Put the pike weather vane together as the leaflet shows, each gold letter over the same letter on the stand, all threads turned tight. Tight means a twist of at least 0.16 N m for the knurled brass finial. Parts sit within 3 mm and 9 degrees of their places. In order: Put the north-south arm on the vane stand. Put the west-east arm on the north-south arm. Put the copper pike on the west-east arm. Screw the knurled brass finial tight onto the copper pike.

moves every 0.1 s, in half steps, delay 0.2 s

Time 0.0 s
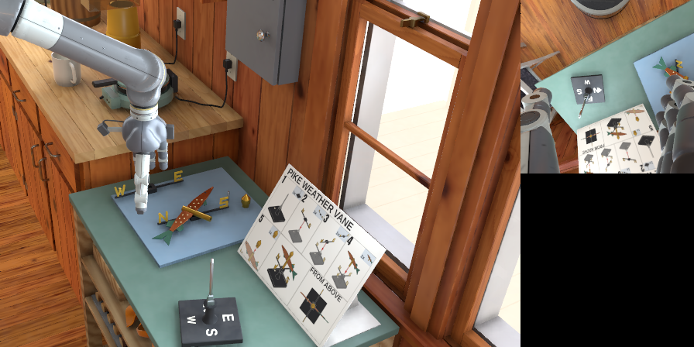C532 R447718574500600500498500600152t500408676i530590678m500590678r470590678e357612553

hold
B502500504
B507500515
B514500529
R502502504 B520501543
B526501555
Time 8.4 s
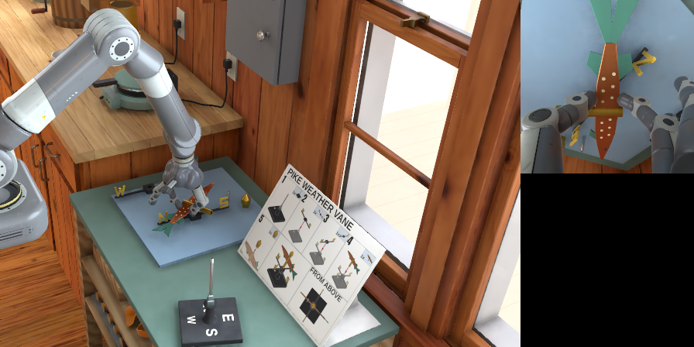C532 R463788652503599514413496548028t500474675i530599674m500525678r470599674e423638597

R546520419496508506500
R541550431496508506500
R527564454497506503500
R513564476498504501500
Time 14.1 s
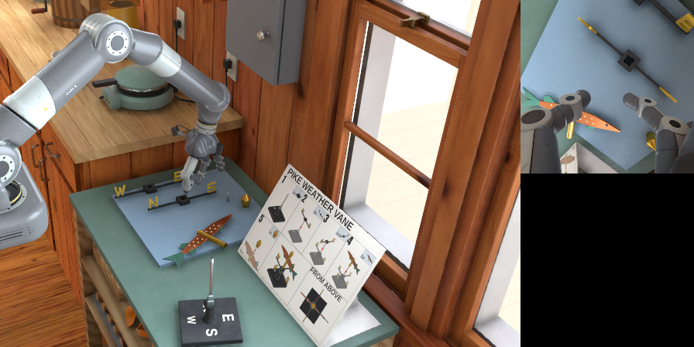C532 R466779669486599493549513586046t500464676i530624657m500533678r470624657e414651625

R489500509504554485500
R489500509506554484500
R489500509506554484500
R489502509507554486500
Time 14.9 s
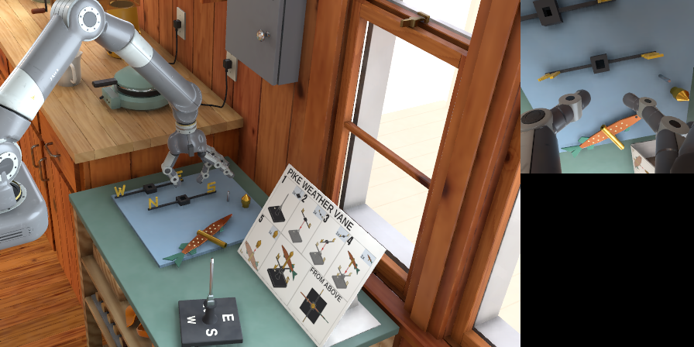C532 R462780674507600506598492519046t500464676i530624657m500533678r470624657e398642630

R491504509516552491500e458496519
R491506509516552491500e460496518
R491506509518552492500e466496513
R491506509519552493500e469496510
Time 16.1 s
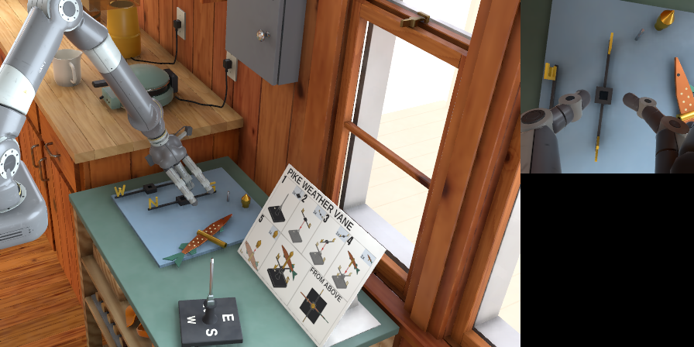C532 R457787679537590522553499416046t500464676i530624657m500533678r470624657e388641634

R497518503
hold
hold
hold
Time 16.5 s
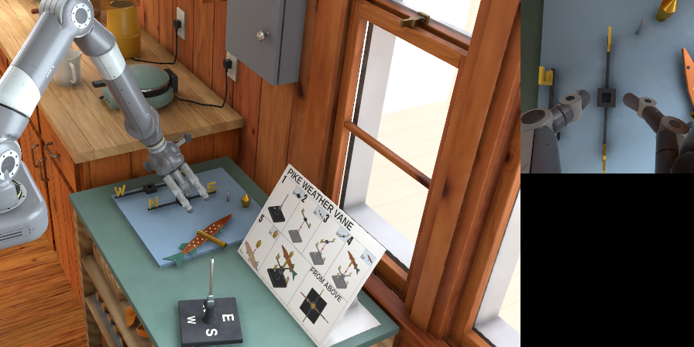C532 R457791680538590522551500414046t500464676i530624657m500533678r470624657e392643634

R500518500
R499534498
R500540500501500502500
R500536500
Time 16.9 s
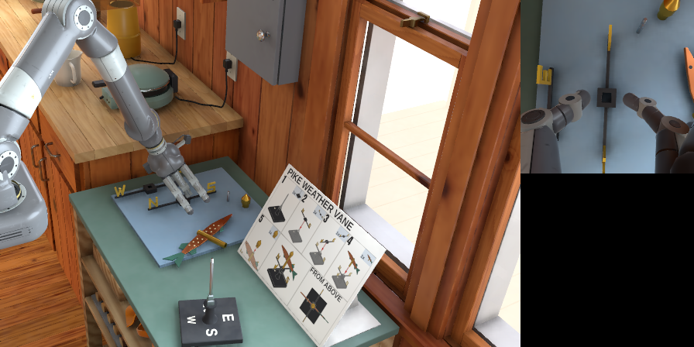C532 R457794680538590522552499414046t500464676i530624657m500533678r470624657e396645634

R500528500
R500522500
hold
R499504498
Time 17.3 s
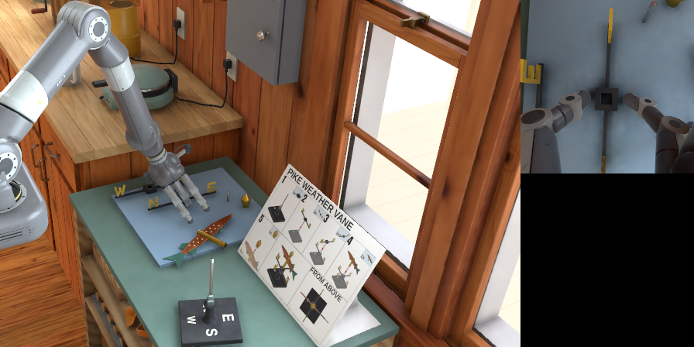C532 R457801680537590523552500414046t500464676i530624657m500533678r470624657e403649633

hold
hold
hold
Rt500508500m500492500
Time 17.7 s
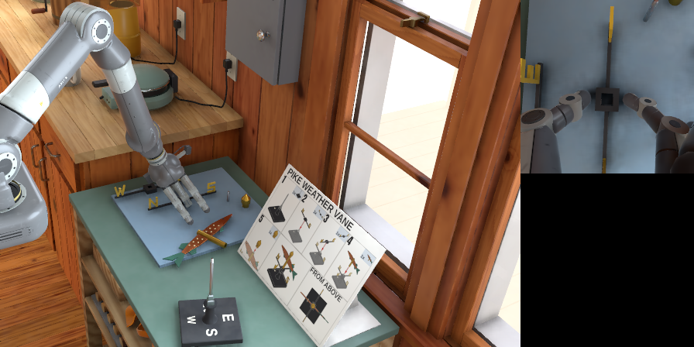C532 R457801680537590523552501414046t500464676i530624657m500533678r470624657e404649633

Rt500512500m500488500
Rt500512500m500488500
Rt500513500m500500499
Rt500505498m500493497
Rt500514494i500496504m500477491r500496504
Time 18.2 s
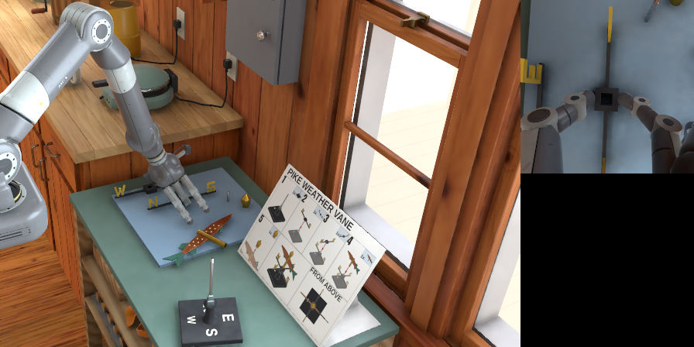C532 R456801680537590524552501414031t500471677i530624657m500526679r470624657e404649633

Rt500522490i500493506m500462483r500493506
Rt500527488i500493506m500461481r500493506
Ri500492506m500463482r500492506
Rt500527489i500492506r500492506
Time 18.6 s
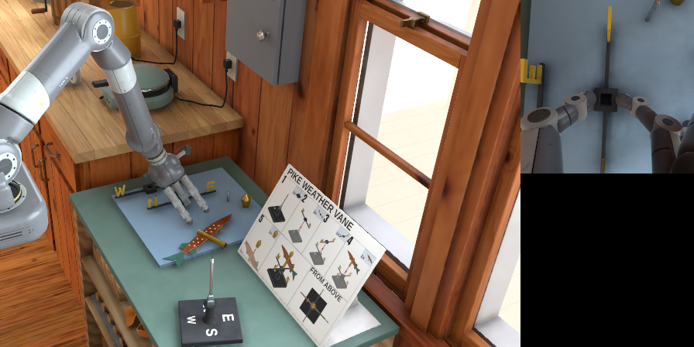C532 R456801680537590524552501414027t500472676i530619662m500522677r470619662e405649632

Ri500492505r500492505
Ri500492505r500492505
Ri500492505r500492505
R501492497i500492505r500492505
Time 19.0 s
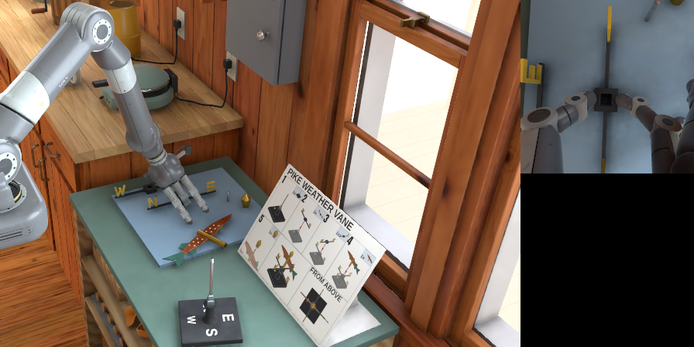C532 R457801680537590523552501414027t500472675i530609669m500522677r470611667e404649633

R500472496i500492505r500492505
R501446493500502500500i500492504r500492505
R504424485501506502500r500492504
R506416480500512504500
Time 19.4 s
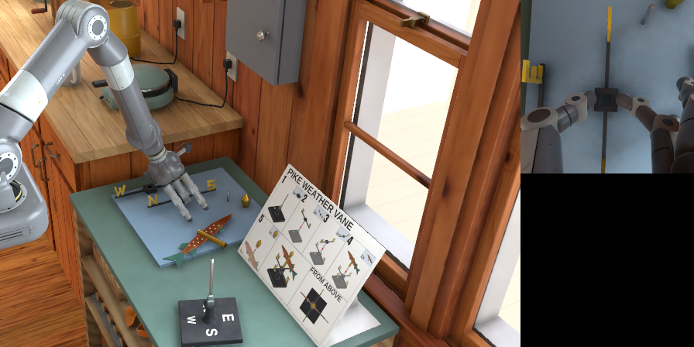C532 R457795679537590523551500414027t500472675i530599675m500523677r470602673e399645632

R507420472499520507500i500497501e393470521
R509422467500526509500r500497501e408478511
R514428449499534512500
R517428437499540512500
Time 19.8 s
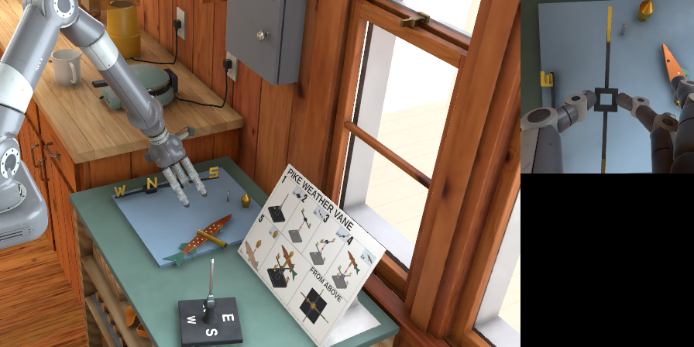C532 R458778673535592518539503408027t500472675i530595676m500523677r470596676e379637634

R518430425499544512500
R522440415499546512500
R525450407496548511500
R524458405495548509500
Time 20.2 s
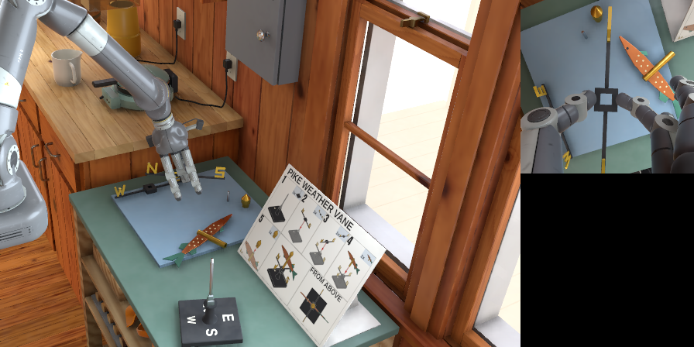C532 R462763657531595508507506400027t500472675i530594676m500523677r470595676e368634633

R524464403494548507500
R526470400494548507500
R528474399494548505500
R528474399493548503500
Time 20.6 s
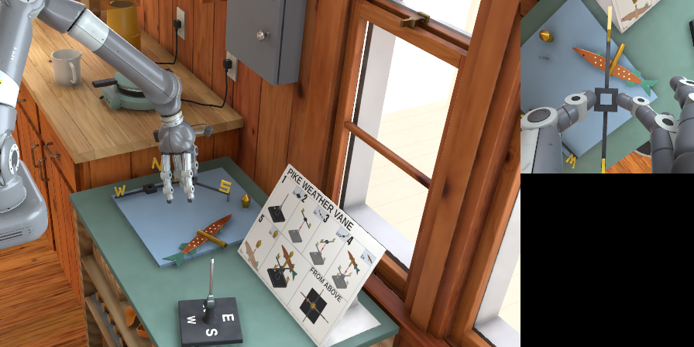C532 R467756635525597495471503404027t500472675i530594676m500523677r470595676e368635634

R526476398492548502500
R526476398491546500500
R526478398491546500500
R526478398492548497500
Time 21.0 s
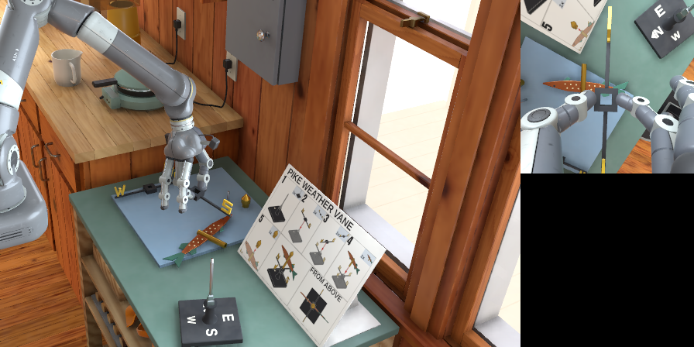C532 R473750613520596482439498421027t500472675i530594676m500523677r470595676e372639638

R526480398491546495500
R525480401489546494500
R525480401488546492500
R525482401488544492500
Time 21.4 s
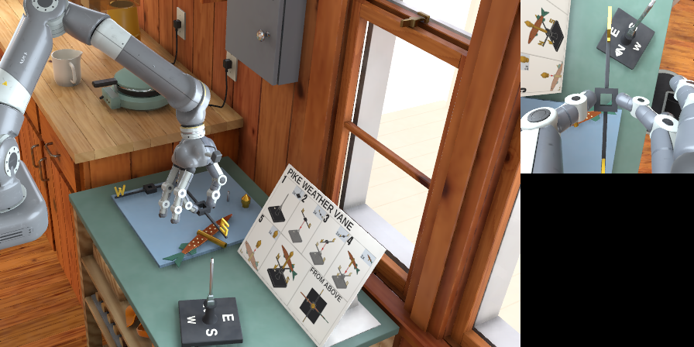C532 R479746590514594470415496448027t500472675i530594676m500522677r470595676e382647642

R526486398490540492500
R526492398490534492500
R522500409492524493500
R518510424496514495500
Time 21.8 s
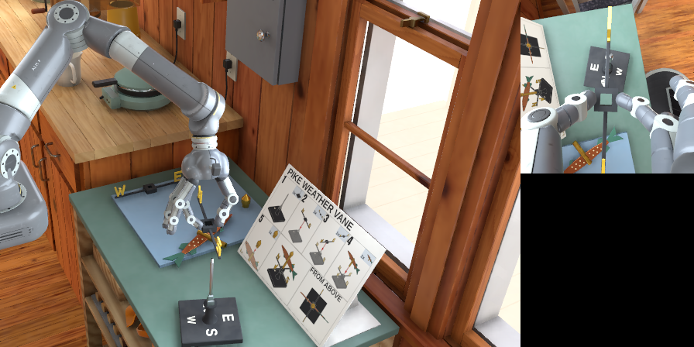C532 R485743567508591460403498477027t500472675i530594676m500522677r470595676e396655642

R512518446
R506524471497500499500
R501520488
hold
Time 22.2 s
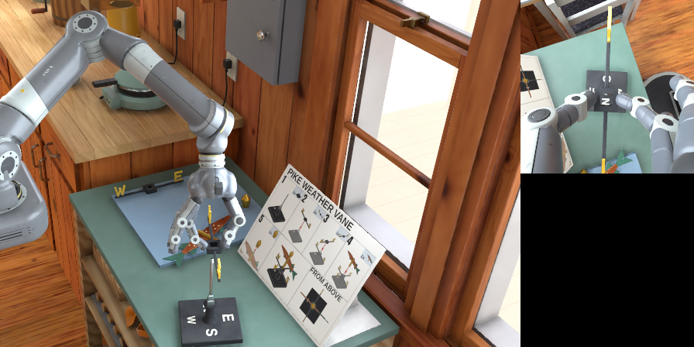C532 R488747555507590457401500483027t500472675i530594676m500522677r470595676e405659639

hold
hold
R494512505501502497500
R490530507
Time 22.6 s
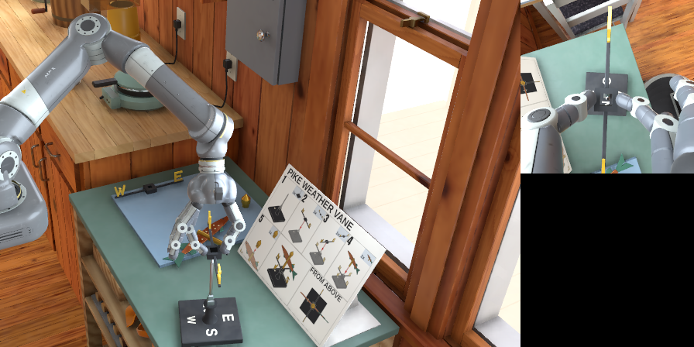C532 R488748554507590457401500483027t500472675i530594676m500522677r470595676e405659640

R492548506499500498500e503516507
R497562503
R500570500
R500572500
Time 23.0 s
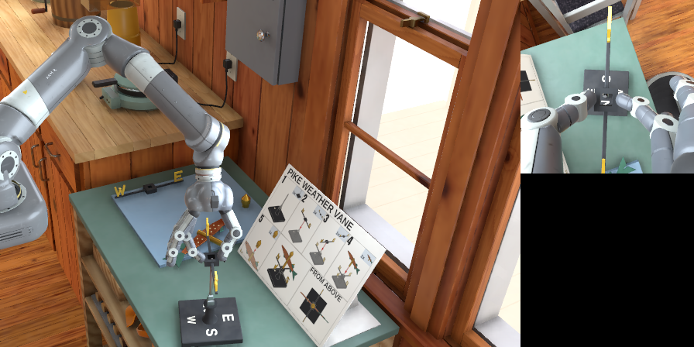C532 R486758555508590457401501484027t500472675i530594676m500522677r470595676e406663641

R498570501
R498564501
R500554500
R500542500
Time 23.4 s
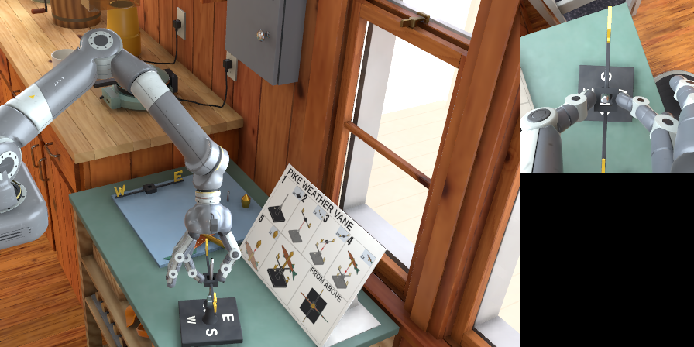C532 R486774555508590457401501484027t500472675i530594676m500522677r470595676e411672642

R500528500
R500518500
R499518503
R499518503
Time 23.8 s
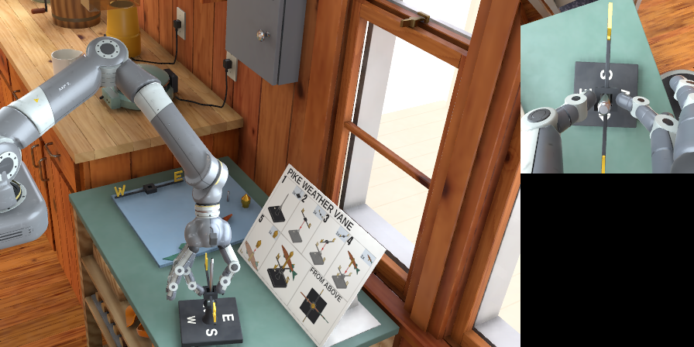C532 R486781555508590456401501484027t500472675i530594676m500523677r470595676e413676642

R499516503
R499516503
R499516503
R499516503
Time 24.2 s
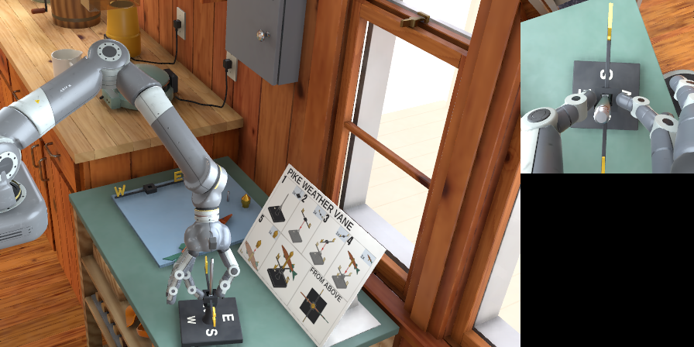C532 R486784555509589456401502484027t500473675i530594676m500523677r470595676e414677642

hold
hold
R499496503500500500500
hold
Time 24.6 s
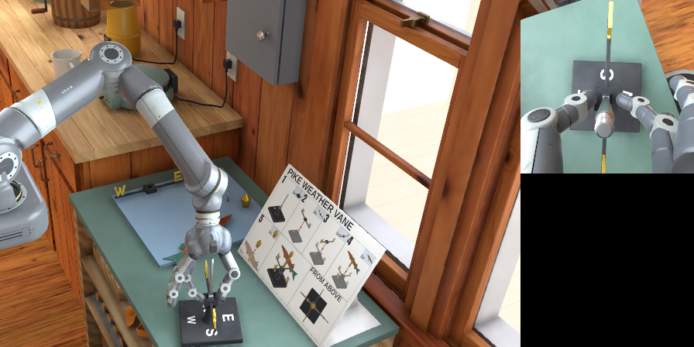C532 R487786555508590456401501484027t500472675i530594676m500523677r470595676e414678642

hold
hold
R500498500500500500500
hold
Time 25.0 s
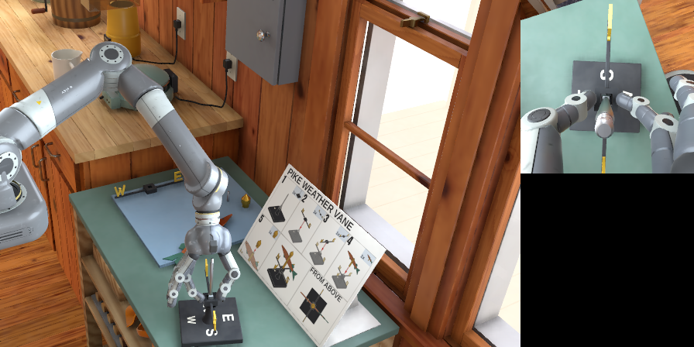C532 R487785555508589456401501484027t500472675i530594676m500523677r470595676e414678642

hold
hold
Rt500525490m500463482
R499500503t500512496m500481493
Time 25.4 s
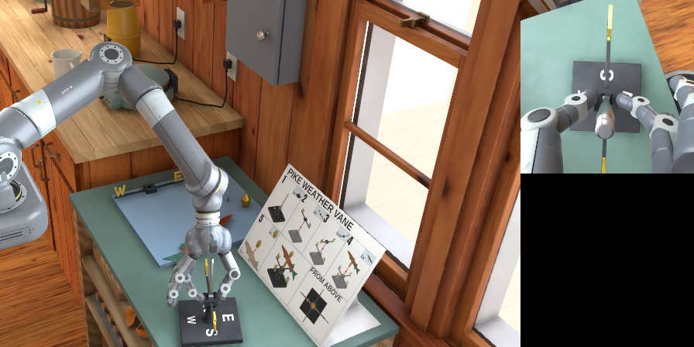C532 R487785554508589456401501484027t500473675i530594676m500523677r470595676e414678642

R496500506502500499500t500499500m500500501
R497500508503500501500t500498500m500501500
Rt500498500m500502500
Rt500497499m500503499
Rt500494500i500510495m500508500r500510495
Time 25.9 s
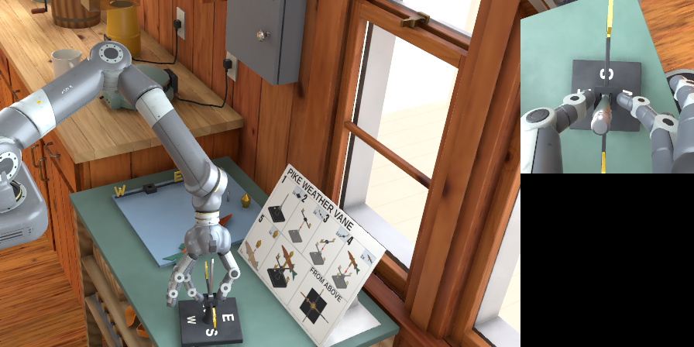C532 R486785555508590457401501484032t500470676i530594676m500525678r470595676e414678642

Rt500495500i500519489r500519489
Ri500520488r500520488
Ri500518488m500503500r500518488
Ri500513491r500512491
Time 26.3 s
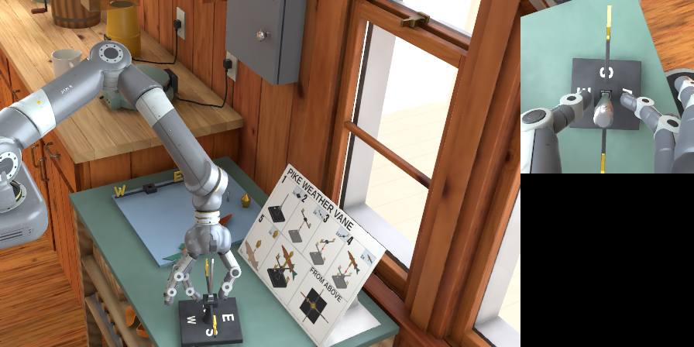C532 R486785556508590457401501484043t500465675i530607669m500531678r470608669e414678642

Ri500508494r500508494
Ri500504497
hold
hold
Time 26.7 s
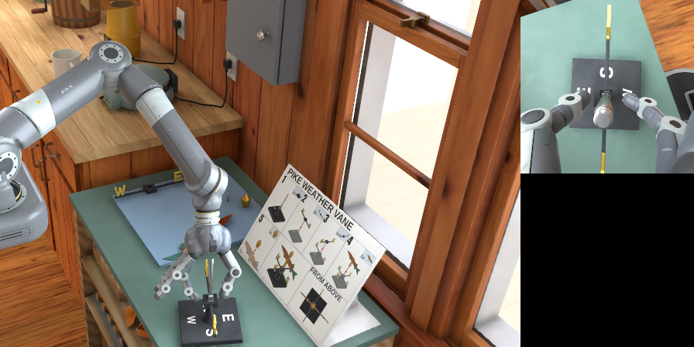C532 R486785556508590457401501484046t500464675i530624658m500534678r470624657e414678642

R497480508i500501499
R494458520
R485444544500498500500i500502498r500500499
R477440564501494502500
R467448581503482505500r500501499
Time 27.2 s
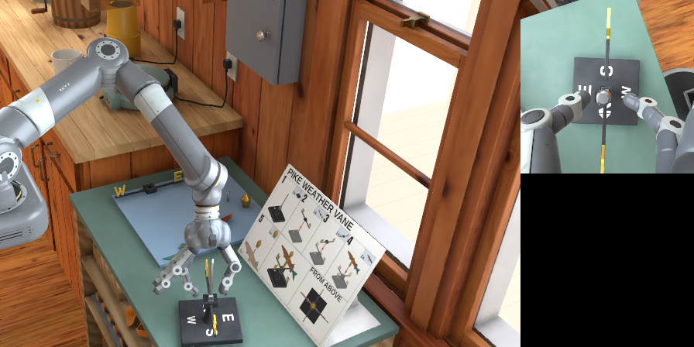C532 R486781558508590457401501484046t500464675i530623659m500534678r470624657e411675643

R463464592507472510500
R461478597509462511500i500503497
R459488598510456513500
R457494599509454511500
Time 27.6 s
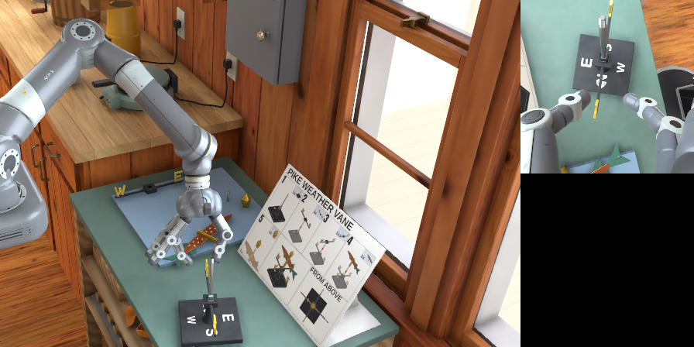C532 R478769578511592462405498468046t500464675i530623659m500534678r470625656e391661648

R457500599509454509500
R459504598509454509500
R460506600510454507500
R457508599509454505500
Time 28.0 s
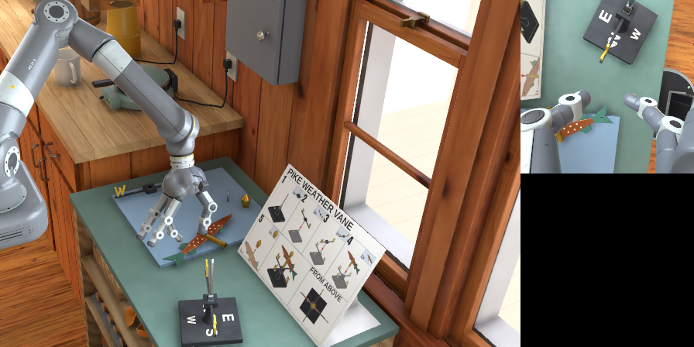C532 R470769597515595472420495440046t500464675i530622659m500534678r470625657e380652646

R457510597508452503500
R457510599508452503500
R459512598507454501500
R459512598506452499500
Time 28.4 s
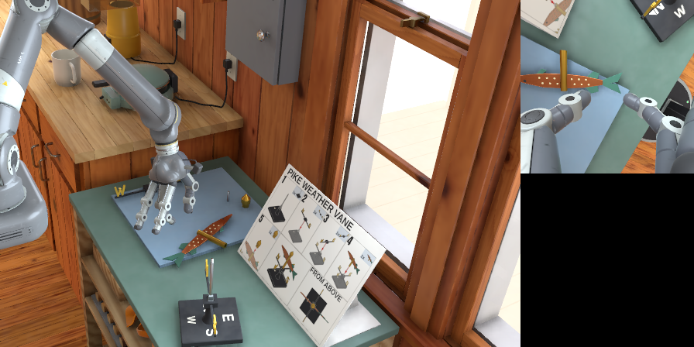C532 R459771622520597485452497413046t500464675i530622659m500534678r470625657e367641641

R457512597505452497500
R457510597505452496500
R459512598505452496500
R459514598504454494500
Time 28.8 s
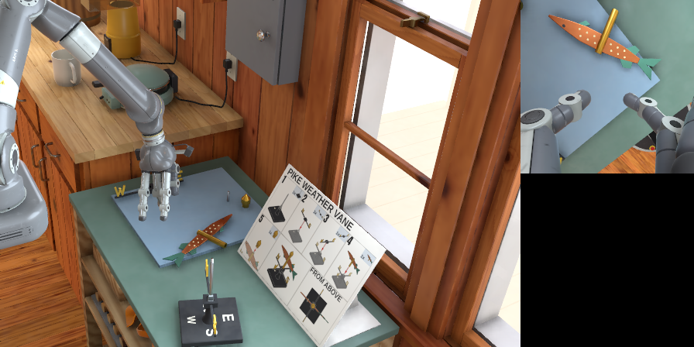C532 R450773644525597497487500401046t500464675i530622659m500534678r470625657e362637637

R458514596505454491500
R457516597505452491500
R460520595502454490500
R462524595502460490500
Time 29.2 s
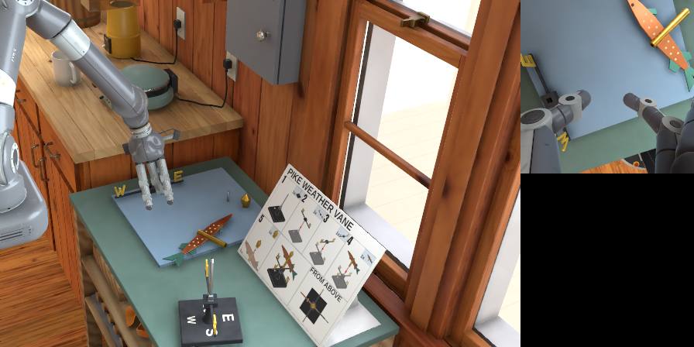C532 R440777666529595509523502403046t500464675i530622659m500534678r470625657e360636636

R460530591502468490500
R467536577504480494500
R476540557503490497500
R489538534
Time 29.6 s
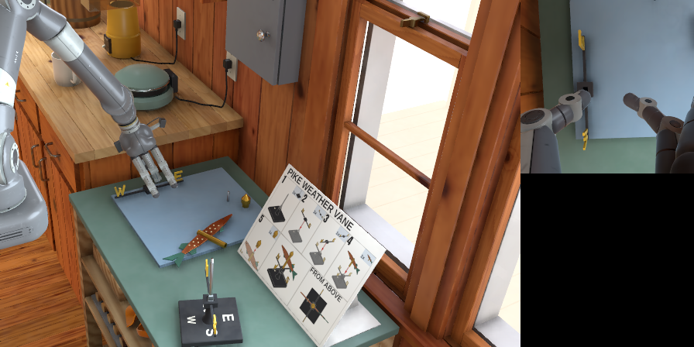C532 R431783687532593518550500413046t500464675i530622659m500534678r470625657e358642642

R494532516
R499518503
R500504500
hold
